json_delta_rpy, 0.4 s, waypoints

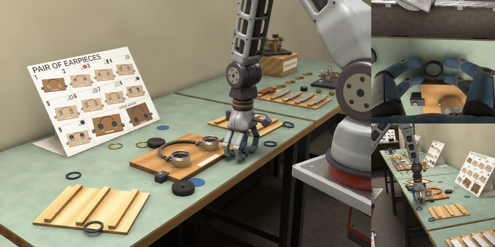R 310 -387 819, 0 0 -100, 93 38 0, 39, tips 18 -28 130, 18 28 130, -18 28 130, -18 -28 131. Camera 1047 502 1336, -49 -80 -34, -85 53 -2

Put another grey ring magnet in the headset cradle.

{"arm": {"position": {"x": 0.0, "y": 0.4, "z": -0.3}, "rotation": {"roll": 0.1, "pitch": 0.0, "yaw": 0.0}, "grip": 0.27, "thumb": {"thumb_x": 0.0, "thumb_y": 4.0, "thumb_z": 0.0}, "index": {"index_x": 0.0, "index_y": -4.5, "index_z": 0.1}, "middle": {"middle_x": 0.0, "middle_y": -4.0, "middle_z": 0.0}, "ring": {"ring_x": 0.0, "ring_y": 4.6, "ring_z": 0.0}}}
